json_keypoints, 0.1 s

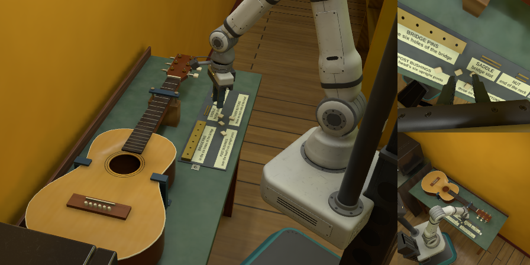R 439 63 87, 0 0 -100, 86 -51 0, 30. Base. Camera -342 1083 940, 51 -61 -61, -74 -67 5
{"arm": {"points": [438.7, 63.2, 207.2, 417.8, 75.8, 87.1, 460.7, 50.6, 87.3]}, "base": [0.0, 0.0, 0.000]}

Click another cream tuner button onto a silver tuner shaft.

{"arm": {"points": [396.7, 86.9, 178.5, 373.5, 96.0, 58.5, 419.8, 77.6, 58.5]}, "base": [-0.1, 0.0, 0.000]}
